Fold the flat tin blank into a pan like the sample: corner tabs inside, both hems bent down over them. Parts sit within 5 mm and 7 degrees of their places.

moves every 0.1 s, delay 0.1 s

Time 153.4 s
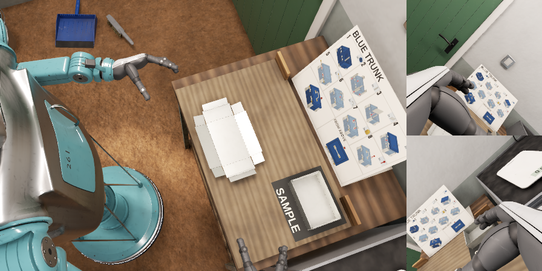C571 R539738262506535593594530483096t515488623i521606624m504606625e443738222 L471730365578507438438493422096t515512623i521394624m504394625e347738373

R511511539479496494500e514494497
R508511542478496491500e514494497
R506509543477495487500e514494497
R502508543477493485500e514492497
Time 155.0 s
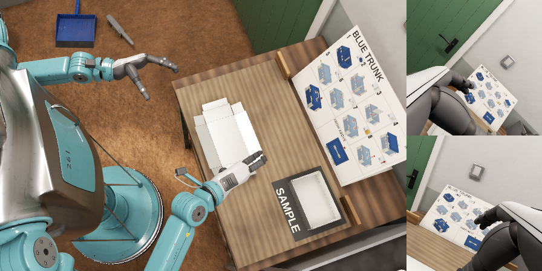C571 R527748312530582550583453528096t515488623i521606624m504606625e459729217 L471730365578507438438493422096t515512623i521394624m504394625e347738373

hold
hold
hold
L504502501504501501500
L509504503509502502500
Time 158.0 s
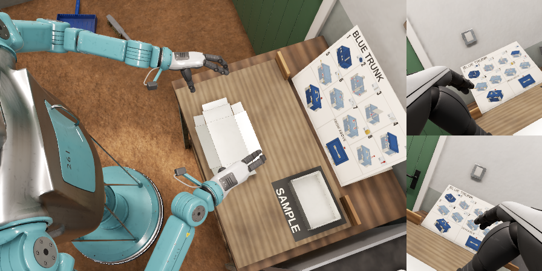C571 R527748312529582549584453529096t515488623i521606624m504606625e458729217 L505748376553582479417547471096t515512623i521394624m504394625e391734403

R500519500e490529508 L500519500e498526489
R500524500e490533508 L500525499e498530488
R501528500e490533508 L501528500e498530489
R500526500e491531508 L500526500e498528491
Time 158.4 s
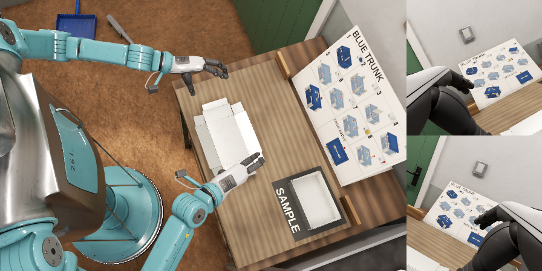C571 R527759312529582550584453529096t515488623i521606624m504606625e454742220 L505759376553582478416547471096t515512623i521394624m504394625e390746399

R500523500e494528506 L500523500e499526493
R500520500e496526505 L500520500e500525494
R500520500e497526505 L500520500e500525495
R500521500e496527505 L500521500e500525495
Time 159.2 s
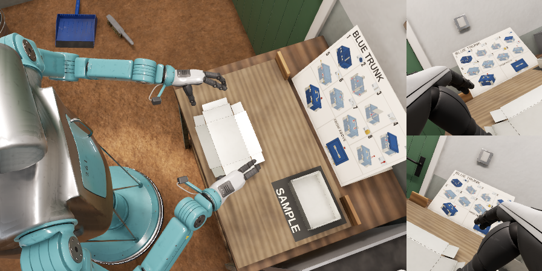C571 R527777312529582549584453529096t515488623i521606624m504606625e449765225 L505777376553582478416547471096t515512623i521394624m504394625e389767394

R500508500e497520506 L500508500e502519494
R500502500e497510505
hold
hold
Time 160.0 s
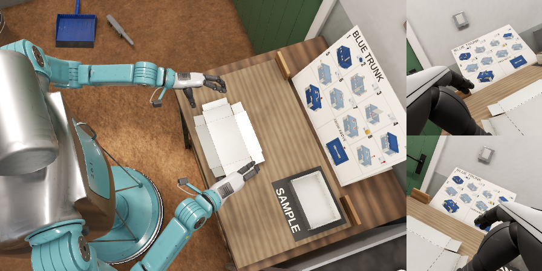C571 R527779312529582550584453529096t515488623i521606624m504606625e448771227 L505779376553582479417547471096t515512623i521394624m504394625e390772392

R500531504 L503530494
R500525504 L502525495
R499516506 L502516494
R498506509 L503506492
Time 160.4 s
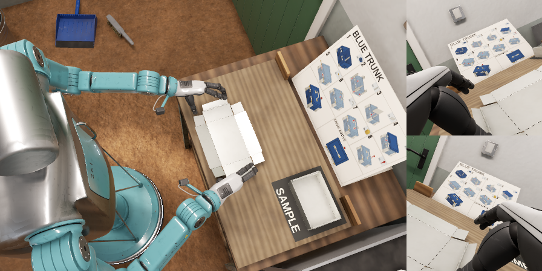C571 R527791314529582549584453529096t515488623i521606624m504606625e444773230 L506791374553582479417547471096t515512623i521394624m504394625e389774387

R498499510 L505499491
R499496511 L506496491
R500494512 L507494490
R499493513t505500501 L507493489t505500501
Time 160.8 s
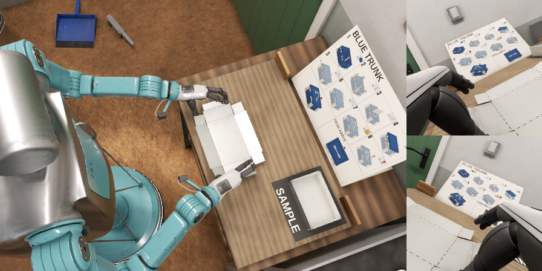C571 R526790318529582549583453529096t511487623i521606624m504606625e445773234 L508790370553582479417547471096t511513623i521394624m504394625e392775384

R499494511t505501501 L507494490t505500501
R499495511t505500501 L506495491t505500501
R498498511 L505498490e506501495
R499499508t503500500 L504499493t503499501e505500499
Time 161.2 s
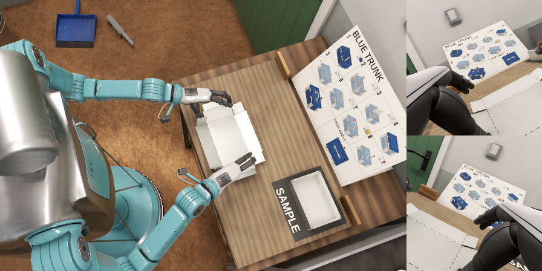C571 R526788323528582549584454529096t515488623i521606624m504606625e445774238 L511788366553582479416547471096t515513623i521394624m504394625e395775381

R507493498 L504493506e505497509
R518487488 L507486521
R532484489 L519484528t501499500
R541487497t499500500 L531488527t498500500
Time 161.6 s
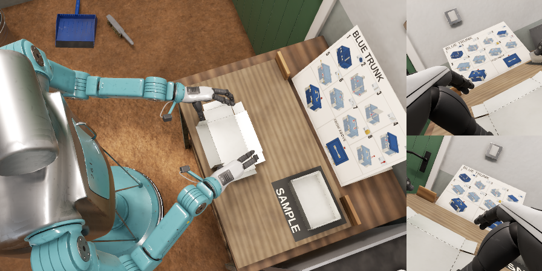C571 R530784321529582549584453529096t517488623i521606624m504606625e452772236 L513784371553582479417547471096t518512623i521394624m504394625e399773388

R546492504t498500500 L539493525
R547498507 L541497523
R546502508 L541501522
R544505508t499500500 L540505521
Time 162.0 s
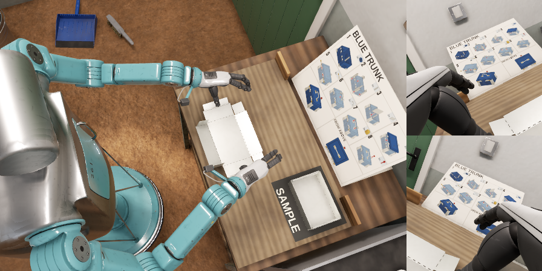C571 R552782324528582549584454529096t516488623i521606624m504606625e467765242 L532782382553582479416547471096t515512623i521394624m504394625e415766393

R534513507 L532513516
R522519506 L521520509
R510520504 L510521503
R503517503 L504517498
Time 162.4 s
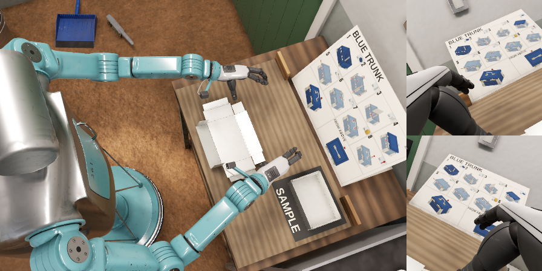C571 R562788326528582550584454529096t515488623i521606624m504606625e474761248 L541788387553582479416547471096t515512623i521394624m504394625e423761393

R499511505 L502510494
R497505509 L502505491
R495499510 L502500490
R493497509 L501497489e501501497
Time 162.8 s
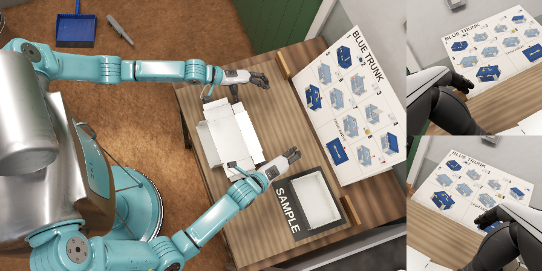C571 R562791329529582549584453529096t513488623i521606624m504606625e473762251 L543791384553582479417547471096t513512623i521394624m504394625e424762390

R492494510t503500500 L500494488
R492493511 L500492488t505500500
R493493510t505500501 L501493488
R494495509t505500500 L501495489t504501500
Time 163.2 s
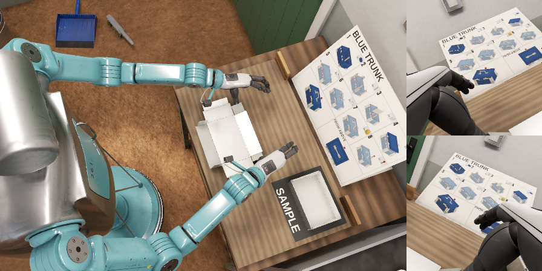C571 R559789332529582549583453529096t513488623i521606624m504606625e471763253 L543789380553582479417547471096t514512623i521394624m504394625e425763389

R495498509 L502498489t503501500
R497499508 L502499491
R500496499 L499496500t503500500
R503492491t503501501 L496492508
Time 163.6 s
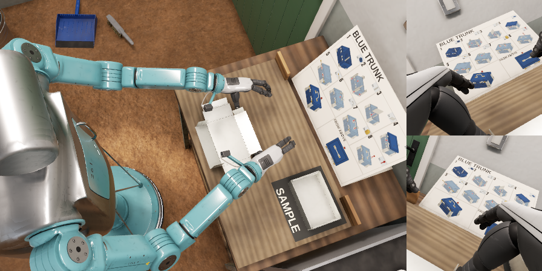C571 R557787335529582549584453529096t516487622i521606624m504606625e471764255 L543787377553582479417547471096t515513623i521394624m504394625e425763387

R503494490 L496494509
R501497496t499500500 Lt499500500
R500500499t498499500 L500500501t498500500
Rt498499500
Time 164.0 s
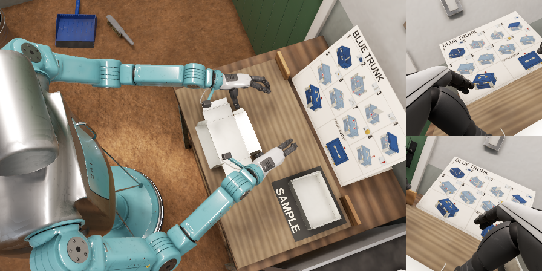C571 R558786333529582549584453529096t517489623i521606624m504606625e471763252 L542786379553582479417547471096t517513623i521394624m504394625e424763389

R499498500t498507501i500498501m500497500 L499497499
R495485499t499511501i500492501m500492500e502499494 L495484497
R490472500500500502500t499513501i500489501m500488500 L490472493499499500500
R486472506501500507500t500513500i500487500m500488500 L481473482496497501500e489506500
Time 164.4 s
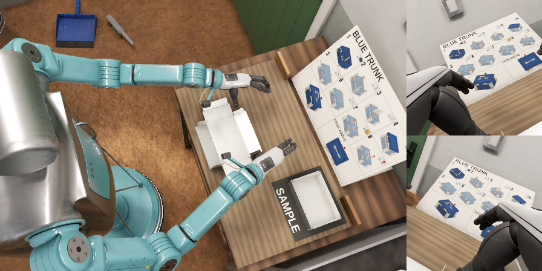C571 R556780333528582549584454529085t515498624i521598626m504599625e472763251 L540780377554582479417547470096t515513623i521394624m504394625e423764389

R485482513502500513500t500512500i500489500m500488500 L473482471492494503500e485509496
R485493518502500517500t500505500i500489500m500488500e511491511 L469493465490491504500e484511493
R487500520501500517500t500505500i500495500m500495500e514488509 L469499463489490504500e485510493
R488505519501500517500t500503500i500495500m500495500e515487509 L470504462489490505500e487508495
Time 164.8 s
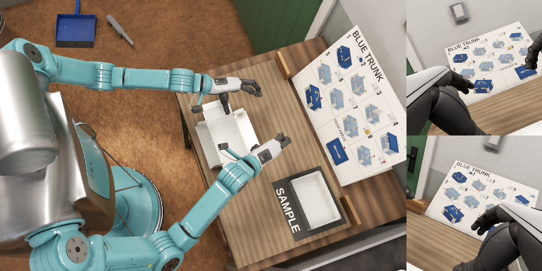C571 R550775338512585551591470528063t515508624i521585626m504586625e476760254 L529775366553581475419539457096t515512623i521394624m504394625e416768387

R489507519501500517500t500505500i500499500m500500499e514487509 L470507462488491505500e490505497
R489508519501500518500t500513499i500493500m500496500e514486509 L470510464487492506500e491505495
R490509518501500518500t500502500i500498500m500499500e513486510 L471513468487492508500e493504495
R492510515501500517500t500498500i500500499m500498501e510488514 L475518476488495511500e494503495
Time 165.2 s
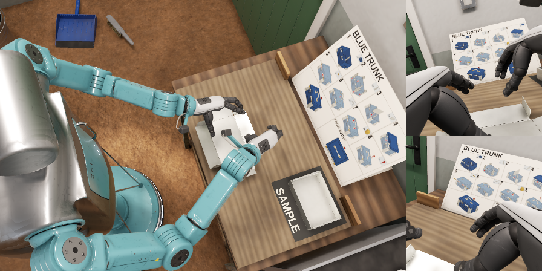C571 R544778346491585552596494527050t515516624i521581626m504583625e481754259 L517778350550580467423524441096t515512623i521394624m504394625e412770384

R493513513500500516500i500502500 L481524485490498512500e494503497
R496520508499500514500 L489531493492500510500
R499526503498500510500 L495535498495501507500
R500526500498500505500t500499500 L499531501
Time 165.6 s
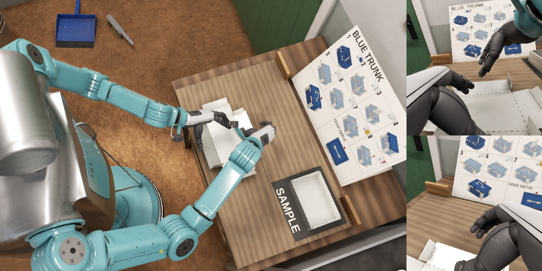C571 R541787351471581551595516527055t515512624i521582625m504582626e483751265 L509791344539582457423503436096t515512623i521394624m504394625e409772383

R500522500 L501524501
R499517499500500500500 L503517501
R498513499 L504513501
R496510498 L503513501
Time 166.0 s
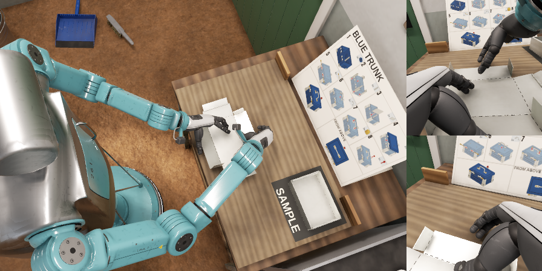C571 R541794351470581551595518527055t515512624i521582625m504582626e481752266 L510797344539582458423504437096t515512623i521394624m506394625e408772382

R494507498 L502513501
R490504496
R486503495m499500500 Lm496502502
R489501496
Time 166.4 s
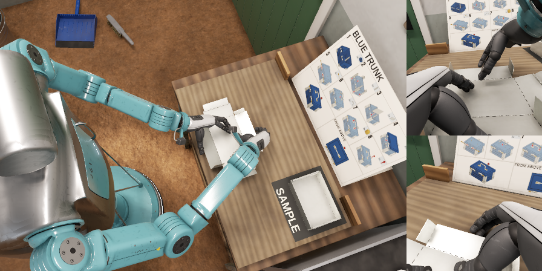C571 R537795349471581552595516527059t515512624i521583625m505588626e479755263 L511798345541581458423506437096t516513623i521394624m508392624e408772382

R492499497m499493499 Lt499499500m495502502
R495495498m499489499 L500511500498500504500
R495492499m500487498 Lt499498501m494501502
R493489499i500496500m500485498 Lt499497501
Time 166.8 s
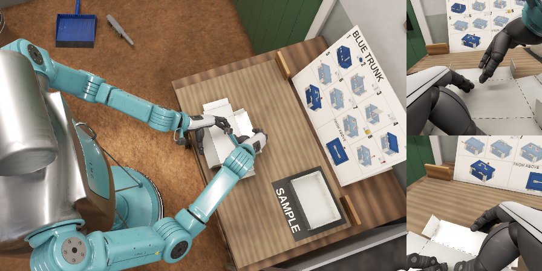C571 R535793348471581551595517527062t515511624i521585625m503591626e479756261 L511798345541581458423506437096t515514622i521394624m508393624e407773382

R491489499i500496500m501484498 Lm493502502
R490492498i500496500m501484497 Lt500496501
R489495497m501484497 L500511500m492502502
R489498497m501484497 Lt500496501m492502502
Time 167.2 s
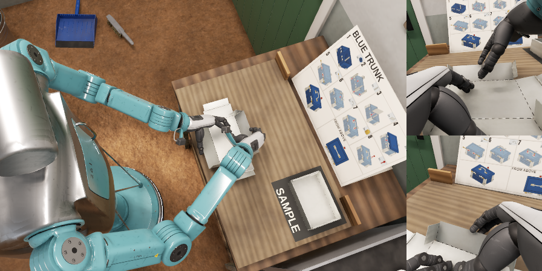C571 R532789347471581552595517527057t515511624i522581625m503586626e478757259 L511798344541581458423507437096t515514622i521394624m508393625e407773382

R490501498i499500500 Lt500495501m491502502
R492503498m501486497
R494503499i499502500 Lt501495501m491503502
R496502499i500502500 Lm490503502
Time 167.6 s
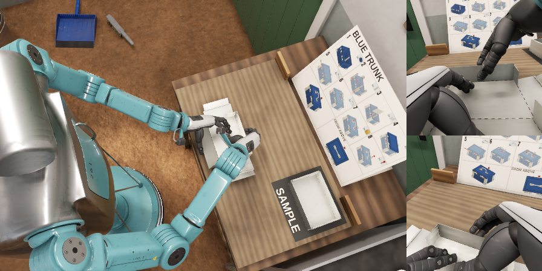C571 R529788346471581551595517527053t515511624i521580625m505578624e477759257 L511797344541581458423507437096t514512622i521394624m506392625e407773382

Rm500494499 Lt502496501
Rm500495500 Lt502495501m490504501
Rm500496500 Lt502496501m491505501
Rm499497500
Rm499497500 Lt503497500m491506501
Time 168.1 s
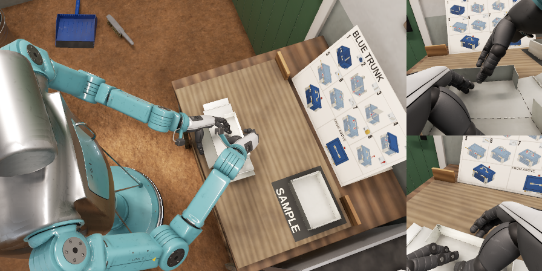C571 R528788346471581551595517527053t515511624i521582625m505578624e477759257 L511797344541581458422507438096t514511623i521394624m505392625e407772382

Rm499498500
Rm499499500
Rm500499501 Lm491507501
Rm500500501
hold
Rm500499500 Lt503496501m491508502
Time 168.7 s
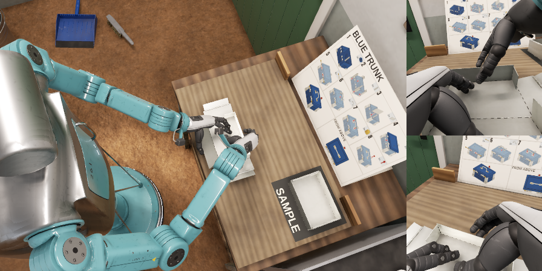C571 R528788346470581551595517527055t515511624i521582625m504581625e476759257 L511797344541581458422508438096t515511622i521394624m504392625e408772382

Rm500500499
hold
hold
Rm500500501 Lm491509502
Lt503496501
hold
hold
Rm500500499 Lm492510502
hold
hold
hold
Lt503496501m492511502
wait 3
Lm492511502
hold
Lm492512502
hold
hold
R502502500501502498500 L497508502500500502500
R503503500501503496500 L495503501503501498500
